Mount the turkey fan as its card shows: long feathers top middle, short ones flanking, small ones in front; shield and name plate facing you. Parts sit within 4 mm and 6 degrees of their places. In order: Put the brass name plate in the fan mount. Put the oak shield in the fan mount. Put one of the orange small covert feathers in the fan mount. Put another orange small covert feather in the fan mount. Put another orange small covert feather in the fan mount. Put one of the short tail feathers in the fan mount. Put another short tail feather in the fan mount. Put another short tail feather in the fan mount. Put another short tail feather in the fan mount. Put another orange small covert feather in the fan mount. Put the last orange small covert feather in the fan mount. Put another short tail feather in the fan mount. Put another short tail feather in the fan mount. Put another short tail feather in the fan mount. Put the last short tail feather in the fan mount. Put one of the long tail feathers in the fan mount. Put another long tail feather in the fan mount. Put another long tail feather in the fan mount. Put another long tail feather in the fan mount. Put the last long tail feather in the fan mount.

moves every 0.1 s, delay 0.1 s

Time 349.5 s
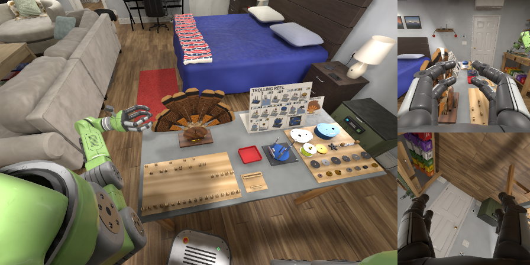C553 R694638227564577498450544575126t518426647i518574647m482574647r482426647e588630230 L446620360598493519520503402030t519523647i518477646m482477646r482523647e429613287 E512552

Re502502500 L497505490e498483500
Re502505500 L499502494e498482501
Le499492501
hold
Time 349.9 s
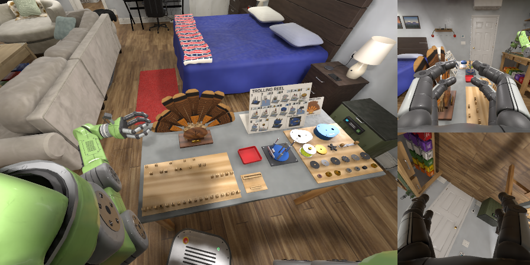C553 R694639227564576498450544575126t518426647i518574647m482574647r482426647e589632230 L445624356598492519519503402030t519523647i518477646m482477646r482523647e429610285 E512552

hold
hold
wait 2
L500499498
hold
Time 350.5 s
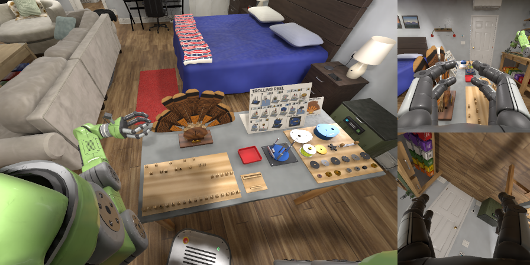C553 R694639227564577498450544575126t518426647i518574647m482574647r482426647e589632230 L445623356598493518518503402030t519523647i518477646m482477646r482523647e429609285 E512552

hold
hold
hold
hold
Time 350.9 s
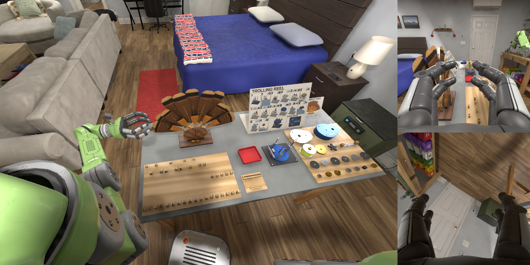C553 R694639227564577498450544575126t518426647i518574647m482574647r482426647e589632230 L445623356598493518518503402030t519523647i518477646m482477646r482523647e429609285 E512552

hold
hold
hold
hold
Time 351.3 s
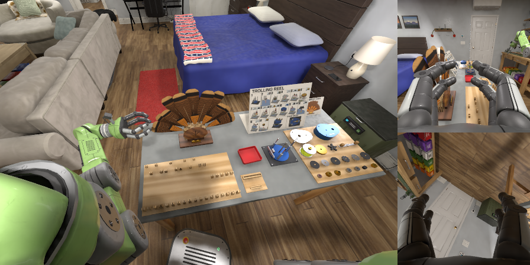C553 R694639227564577498450544575126t518426647i518574647m482574647r482426647e589632230 L445623356598492518518503402030t519523647i518477646m482477646r482523647e429609285 E512552

done
